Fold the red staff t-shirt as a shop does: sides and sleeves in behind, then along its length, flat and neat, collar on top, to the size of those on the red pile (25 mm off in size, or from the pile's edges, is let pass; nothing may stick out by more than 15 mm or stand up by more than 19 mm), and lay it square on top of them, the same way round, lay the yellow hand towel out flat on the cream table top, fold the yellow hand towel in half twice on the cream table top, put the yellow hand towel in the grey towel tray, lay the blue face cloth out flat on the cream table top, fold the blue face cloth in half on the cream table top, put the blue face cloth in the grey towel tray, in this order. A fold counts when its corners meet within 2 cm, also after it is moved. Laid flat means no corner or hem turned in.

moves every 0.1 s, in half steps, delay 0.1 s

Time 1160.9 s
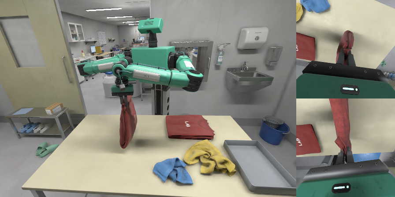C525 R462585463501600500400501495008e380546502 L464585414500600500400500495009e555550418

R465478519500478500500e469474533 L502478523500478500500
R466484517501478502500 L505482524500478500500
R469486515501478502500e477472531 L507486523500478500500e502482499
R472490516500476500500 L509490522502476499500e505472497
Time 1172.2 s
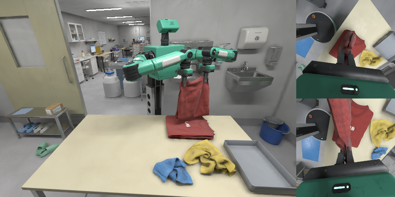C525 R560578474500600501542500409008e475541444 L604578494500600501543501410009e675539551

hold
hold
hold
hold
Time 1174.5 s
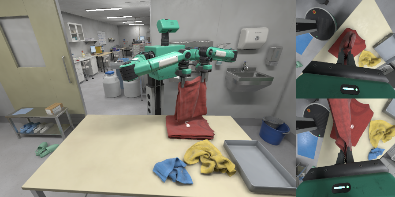C525 R555578469500600500553500415008e467542445 L597578495500600500553500415009e671539546

R474498477500480500500 L455498505499480502500
R474496477500480500500 L453498504499480502500
R477496479499478502500 L453498504500480500500
R479498478499478502500 L454498502500480500500
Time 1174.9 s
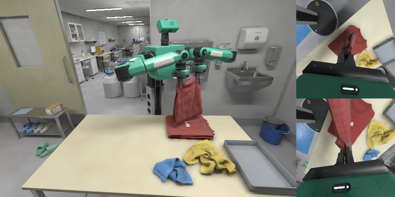C525 R550578464500600500564500423008e461542446 L588578495500600500564500423009e667539541

R479498478500480500500 L456498504500478500500
R479498480498480499500 L455498505500478500500
R480498483498480499500 L453496504499480502500
R480498483500480500500 L453496504499480502500
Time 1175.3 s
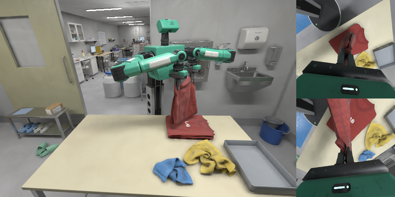C525 R545578458500600500575500434007e455543448 L578578495500600500575500434009e660538534

R483496482500480500500 L455498505500480500500
R484498483499480502500 L455498505500478500500
R485498486499480502500 L455498505500478500500e468492476
R484498488500478500500 L455498505500480500500e463488475
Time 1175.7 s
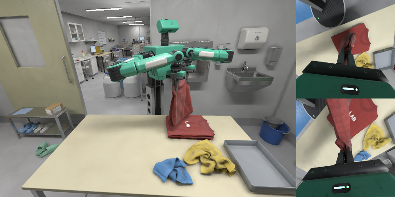C525 R541578454500600500584500446007e450543450 L567578496500600500585500447009e653537528

R484498488500478500500 L453498504500480500500
R484498488500480500500 L451498503499480502500
R486498489500480500500 L454498502499480502500
R487498490499480502500 L456500504500480500500
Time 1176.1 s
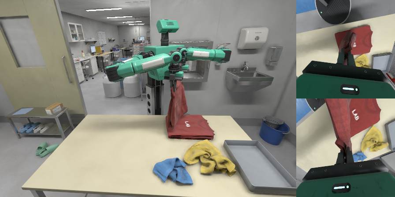C525 R537578450500600500592500460007e447544451 L556578496500600500592500460009e644534522

R489498491499480502500 L456500504500478500500
R488498493498480499500 L455500501500478500500
R487500494498480499500e484498507 L455500501500480500500
R487500494500478500500e490494505 L454500502499480502500
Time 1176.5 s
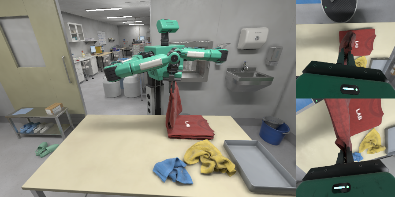C525 R534579448500600500597500474007e444544452 L546579495500600500597500475008e635534518

R490498497500480500500 L457500502499480502500
R492498498500484500500 L462498500500482500500
R494500499500486500500 L470498503500486500500
R496498500500488500500 L477500503500488500500
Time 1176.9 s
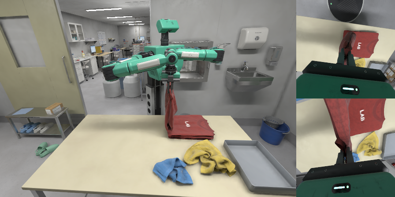C525 R531579446501600500600500490007e441543454 L536579495500600500600500491008e625533514

R497498501499492502500 L485500502
R498498503499496502500 L492498502499496502500
L498498503
hold
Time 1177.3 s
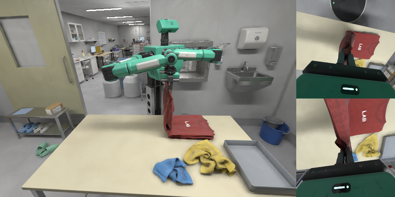C525 R530579446500600500600500495007e441543454 L533579495500600500600500495008e623533513

hold
hold
hold
hold
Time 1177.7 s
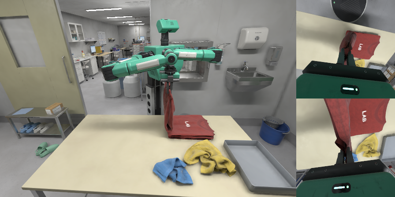C525 R530579446500600500600500495007e440543454 L533579495499600500600501495008e623533513

hold
hold
hold
hold
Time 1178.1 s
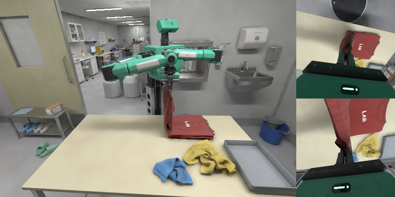C525 R530579446500600500600500495007e440543454 L533579495499600500600501495008e623533513

hold
hold
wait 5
L498498503499498497500
R498498503
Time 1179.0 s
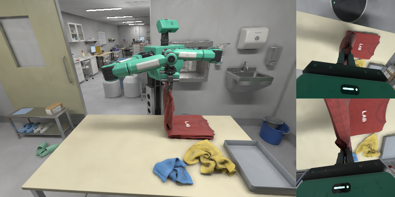C525 R530579446500600500600500495007e440543454 L533579495500600500600500495008e623533513

R493498503 L493498503
R491496504 L491498504
R488496504500498500500 L486498503
R484498504 L484498504
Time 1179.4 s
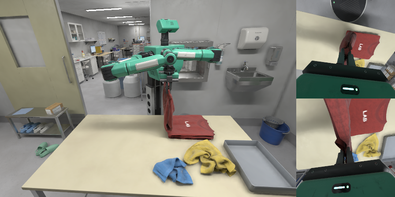C525 R529579446500600500600500495007e439543455 L531579495501600500600499496008e621532512

R479500504 L481498505
R477498503 L476498504
R475498503 L472500504
R470500503 L469500505
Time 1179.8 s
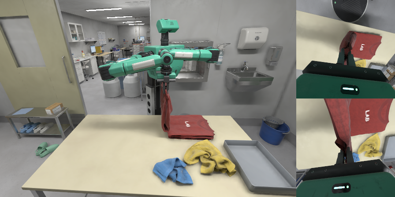C525 R524579446500600500600500496007e435543457 L526579495501600500600499496008e617532511

R466504505 L466502505
R465506504 L466508505
R470516503 L471518506
R481524505 L478526505
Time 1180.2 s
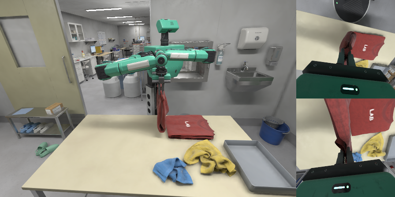C525 R516581446500600500600500495007e428543462 L518581495501600500600499496008e610533510

R492530505 L491530504
R502532504 L503532502
R518524501 L520524503
R531516503 L531516503
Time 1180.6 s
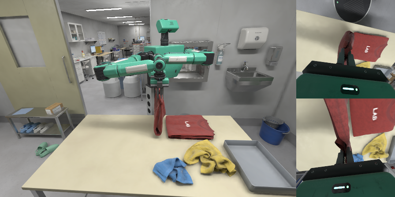C525 R515588446500600500600500496007e425545464 L517588495501600500600499496008e608536509

R538510502 L539510501
R538508502 L539508501
R538506502 L538508502
R539506501 L538506502
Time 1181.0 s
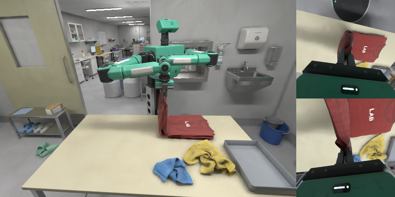C525 R523591446500600500600500495007e432547459 L525591495500600500600500496008e615538511

R539504501e534502479 L539504501e534496509
R538504502 L539504501
R538502502 L539502501
R538502502 L538502502
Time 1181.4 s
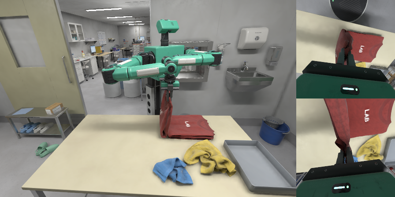C525 R533593445500600500600500495007e442548454 L535593494500600500600500496008e625538513

R538504502 L541504502
R539504501 L539506501
R539506501 L538506502
R538508502 L538508502
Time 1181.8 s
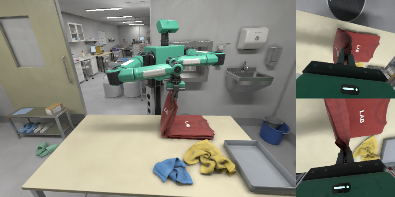C525 R541594445500600500600500495007e450550450 L543594494500600500600500496008e633539516

R537512504 L537512501
R534514502 L534516502
R532518501499498497500 L532520501
R532522501 L531522503
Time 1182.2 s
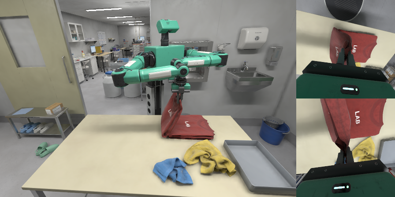C525 R549598444500600500600500496007e457552448 L551598494500600500600500496008e640542520

R531522503 L531522503
R528524503500500500500 L529524502
R528524503 L529526502
R529524502 L529526502
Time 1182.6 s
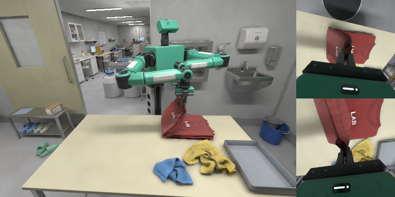C525 R555603444500600500600500496007e462554447 L557603494500600500600500496008e644544522

R529524502499500502500 L529524502
R527526502 L528524500499500502500
R527526502500500504500 L528526500500500504500
R527526502 L527526502500500504500
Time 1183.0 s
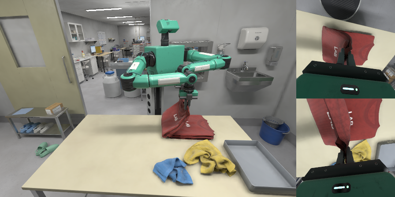C525 R562610444498600500600502495007e470558446 L564610493499600500600501495008e651549527

R527524502500498504500 L527526502500498504500e527512521
R524524503500498504500 L524526503500498504500
R525526501500500504500 L524526503500500504500
R527528502499500506500 L527528502500500504500
